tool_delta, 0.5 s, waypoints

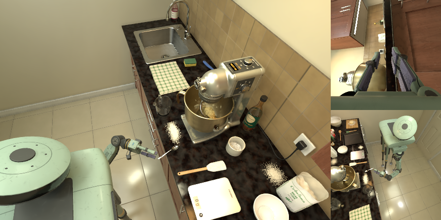R -72 1052 523, 90 -13 -41, 18 98 9, 30. Camera 1037, 0 78 63, 100 0 0

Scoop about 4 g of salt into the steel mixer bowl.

R504499551498488502500
